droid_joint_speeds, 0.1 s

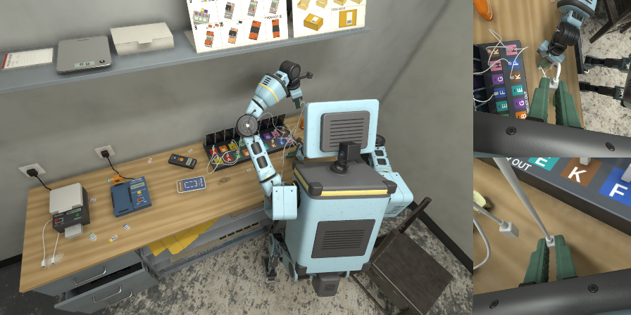R joints 114 24 -104 108 56 -39 36, 500 53 854, 32 59 -75, 89 -45 3, 10. L joints 156 29 -85 73 133 -100 -31, 480 112 1289, -1 -42 -91, -100 -1 1, 10. Torso joints 388. Base. Camera -433 529 2036, 61 -9 -78, -7 -100 6

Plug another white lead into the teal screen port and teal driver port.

[0.19, 0.19, -0.13, 0.08, 0.42, 0.10, -0.47, 1.00, 0.01, -0.01, 0.01, -0.03, 0.00, -0.02, -0.01, 1.00, 0.000, 0.000, 0.000, 0.00]
